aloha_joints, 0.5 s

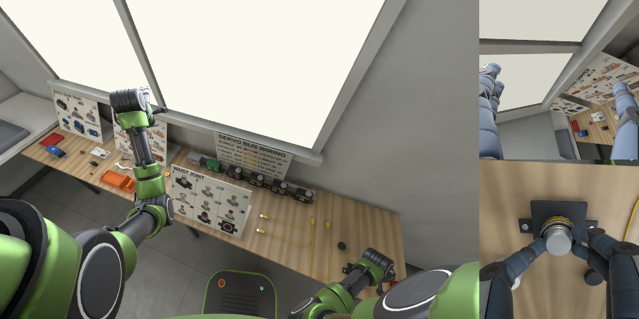R joints 56 -12 91 -33 -53 -123, 234 -526 791, 0 1 -100, 14 99 1, 28, tips 0 -23 145, 12 22 147, -12 22 146. L joints 20 29 108 0 -111 0, 694 445 1250, 86 31 -41, -38 -14 -91, 126, tips 0 75 145, 12 -74 147, -12 -74 147. Torso joints 751. Base. Camera 106 8 1748, 59 6 -81, 11 -99 0
[0.349, 0.503, 1.884, 0.000, -1.930, 0.002, 1.00, 0.000, 0.075, 0.145, 0.012, -0.074, 0.147, -0.012, -0.074, 0.147, 0.972, -0.208, 1.585, -0.568, -0.918, -2.154, 0.22, 0.000, -0.023, 0.145, 0.012, 0.022, 0.147, -0.012, 0.022, 0.146, 0.751, 0.000, 0.000, 0.000]

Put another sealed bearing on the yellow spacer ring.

[0.350, 0.503, 1.883, 0.001, -1.930, 0.002, 1.00, 0.000, 0.075, 0.145, 0.012, -0.074, 0.147, -0.012, -0.074, 0.147, 0.967, -0.213, 1.645, -0.554, -0.975, -2.173, 0.56, 0.000, -0.046, 0.145, 0.012, 0.042, 0.147, -0.012, 0.043, 0.147, 0.751, 0.000, 0.000, 0.000]
